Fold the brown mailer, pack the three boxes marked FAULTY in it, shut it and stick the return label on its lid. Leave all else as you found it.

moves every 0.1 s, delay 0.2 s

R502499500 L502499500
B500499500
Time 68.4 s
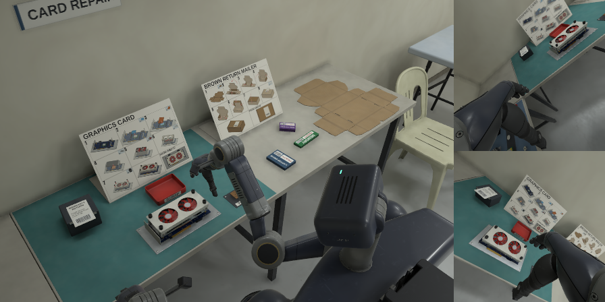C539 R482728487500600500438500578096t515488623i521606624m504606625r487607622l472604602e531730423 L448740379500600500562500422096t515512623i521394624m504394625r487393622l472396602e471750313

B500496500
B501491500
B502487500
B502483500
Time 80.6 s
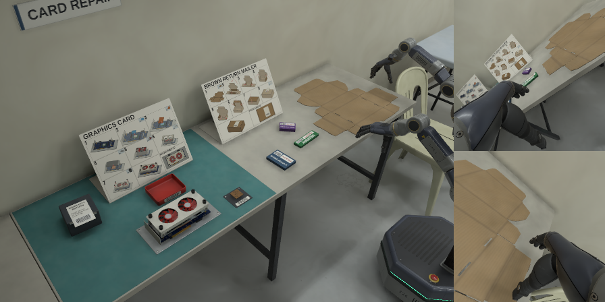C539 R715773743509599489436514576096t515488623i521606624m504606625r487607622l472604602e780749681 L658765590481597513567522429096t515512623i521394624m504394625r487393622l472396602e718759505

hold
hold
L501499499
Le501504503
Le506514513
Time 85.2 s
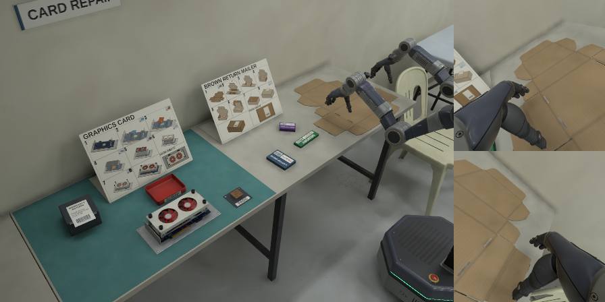C539 R715773743509599489436514576096t515488623i521606624m504606625r487607622l472604602e780749681 L640773675519598502557490418096t515512623i521394624m504394625r487393622l472396602e683755595

L479498490494497505500e486488499
L484499492495497504500e490490499
L490499494497498503500
hold
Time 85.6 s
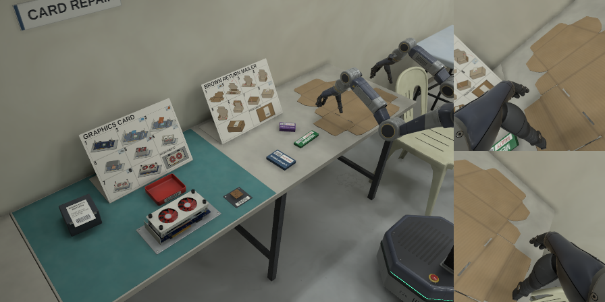C539 R715773743509599489436514576096t515488623i521606624m504606625r487607622l472604602e780749681 L630773671511599492562486423096t515512623i521394624m504394625r487393622l472396602e678751594

L500499499
hold
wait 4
L502498498
hold
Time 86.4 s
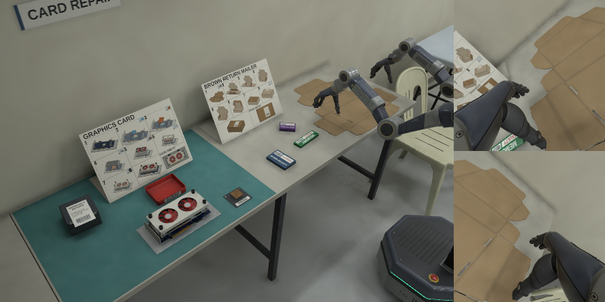C539 R715773743509599489436514576096t515488623i521606624m504606625r487607622l472604602e780749681 L627773669509599489564486424096t515512623i521394624m504394625r487393622l472396602e676750594

hold
R501502499 L501502499
R500514501 L500514501
R499527503 L499527503
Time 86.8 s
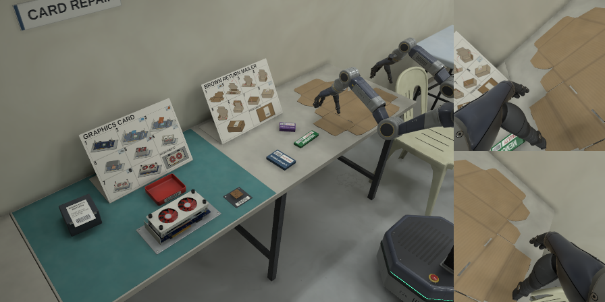C539 R715773743509599489436514576096t515488623i521606624m504606625r487607622l472604602e780749681 L628773669509599489564486424096t515512623i521394624m504394625r487393622l472396602e677750594

R499533503 L499533503
R499532503 L499532503
R500525501 L500525502
R501517499 L501518500
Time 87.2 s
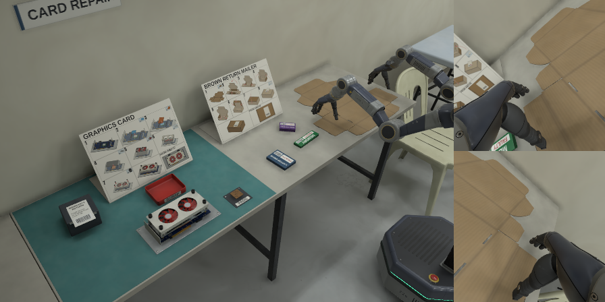C539 R714787745509599489436514575096t515488623i521606624m504606625r487607622l472604602e780752678 L627786671509599489564486424096t515512623i521394624m504394625r487393622l472396602e679753593

R501508499 L501509499
R501502499
hold
hold
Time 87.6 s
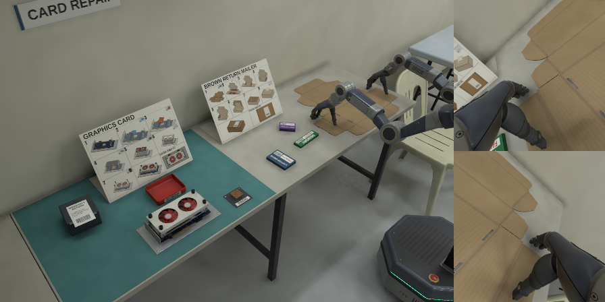C539 R714791745509599489436514575096t515488623i521606624m504606625r487607622l472604602e781754677 L627792671509599489564486424096t515512623i521394624m504394625r487393622l472396602e680754593

R500501499 L501501499
R500503499 L501502499
L501502499
hold
R501502499
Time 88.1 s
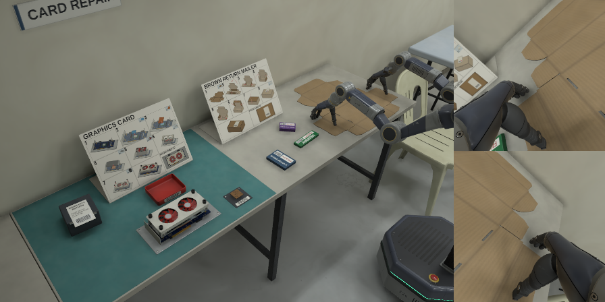C539 R714792745508599490436513576096t515488623i521606624m504606625r487607622l472604602e781754677 L627792671509599490564486424096t515512623i521394624m504394625r487393622l472396602e680755592

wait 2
R501504499m500501500 L500503499
R501505499 L500505499
hold
R501505498m500502501
hold
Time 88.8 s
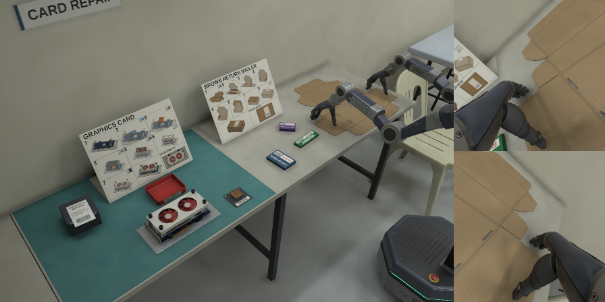C539 R714792746508599491436512576096t515488623i521606624m504605625r487607622l472604602e781754677 L627792671508599490564487424096t515512623i521394624m504395625r487393622l472396602e680755592

R501505499 Lm500498501
Rm501503500
R502505498 L502504498
R506503493 L506503493m499497500
R510500488m500503500 L510501488
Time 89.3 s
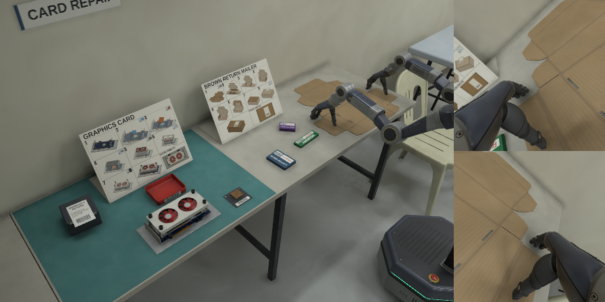C539 R714792746508599491436512576096t515488623i521606624m504605625r487607622l472604602e781754677 L627792671508599491564488424096t515512623i521394624m504395626r487393622l472396602e680755592

R514500482 L515500483
R518500478m500497501 L518500478m500504501
R520500477m500496501 L519501477m500504501
R520500478m500496501 L519501478m500505501
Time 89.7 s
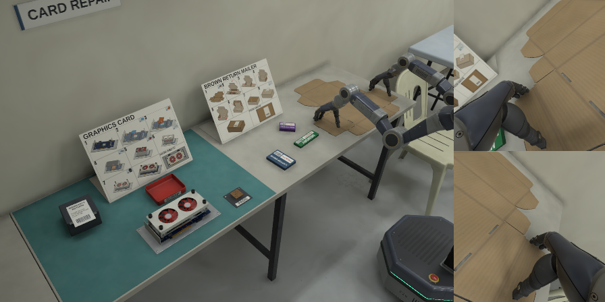C539 R719792739508599490436513576096t515488623i521606624m504610625r487607622l472604602e786761672 L632792665508599490564487424096t515512623i521394624m504390625r487393622l472396602e684761587

R519500479m500496501 L518501478
R518500479m500496501 L518501478m500505501
R518501479 L519501478
R518501478 L519501477m501504500
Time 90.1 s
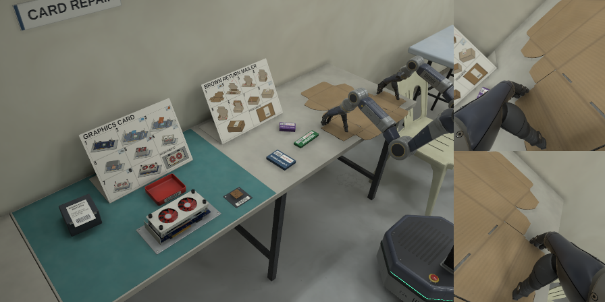C539 R727792731508599490436513576096t515488623i521606624m504608626r487607622l472604602e790766667 L639792657508599490564487424096t515512623i521394624m504392625r487393622l472396602e689767581

R518500478m499497500 L519501477
R517500480 L517501480
R511500488 L511501488
R504500496 L504501495
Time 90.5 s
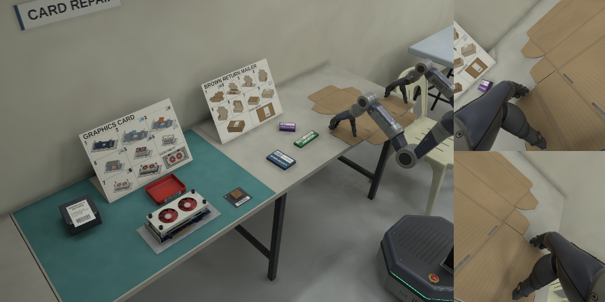C539 R735792721508599490436513576096t515488623i521606624m504606626r487607622l472604602e796772659 L647792647508599490564487424096t515512623i521394624m504395625r487393622l472396602e696772575

Lm500501501
hold
R499498499500498499500m501500500 L502498499500500500500m499500501
R492487495500492500500m501501500 L510482498504503503500
